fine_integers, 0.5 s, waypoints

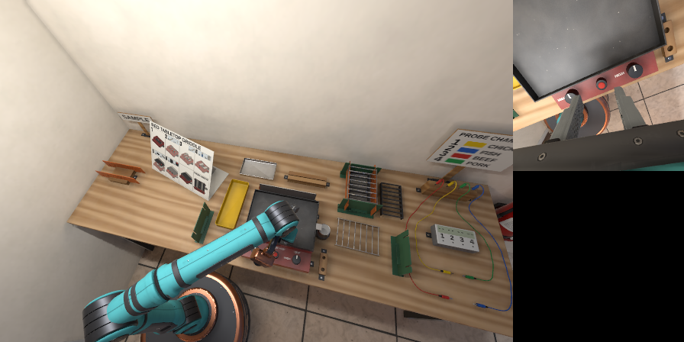R 466 -362 1071, 0 1 -100, -9 -100 -1, 45. Base. Camera 240 -417 1957, 46 24 -86, 35 -94 -7
46634,-36169,107133,-31329,1380,54,4495,0,0,0

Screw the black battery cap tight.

done
